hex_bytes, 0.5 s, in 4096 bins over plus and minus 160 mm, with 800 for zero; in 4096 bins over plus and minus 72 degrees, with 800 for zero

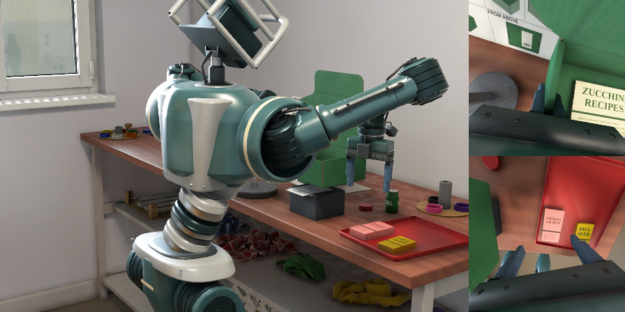R 349 441 1619, -1 100 -1, 80 0 -60, 90. L 183 442 1913, 43 86 28, 55 0 -84, 9. Base. Camera 577, 0 22 98, 100 -1 0

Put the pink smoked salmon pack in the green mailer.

7B98E69578067FEA2343F800800800800800800FF6800800800
